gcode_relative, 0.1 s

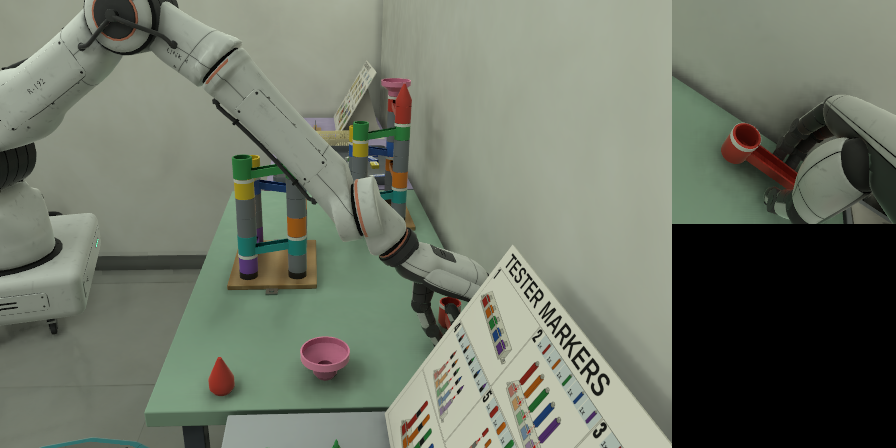R 773 -279 25, 14 -3 -99, 96 -25 14, 31, tips 21 40 176, 33 93 178, 9 93 178, -14 57 94, -30 56 84. Base. Camera 359 -988 556, 26 89 -38, 96 -28 0

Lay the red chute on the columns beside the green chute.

G91 G1 X-0.7 Y-0.1 Z-0.4 A0.3 B0.7 C0.0 S36.4
